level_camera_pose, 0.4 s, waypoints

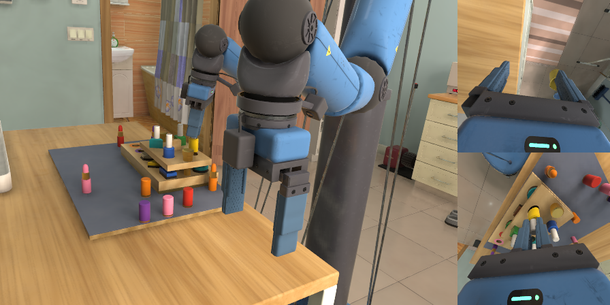R -70 267 930, -15 99 3, -15 0 -99, 14. L 49 224 407, 0 100 0, 53 0 -85, 94. Base. Camera 409, 2 32 95, 100 -7 0
R482567482485599503485500401014 L512556352500600500553500415094 B500500500

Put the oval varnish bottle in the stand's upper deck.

R482568483484599502486500401011
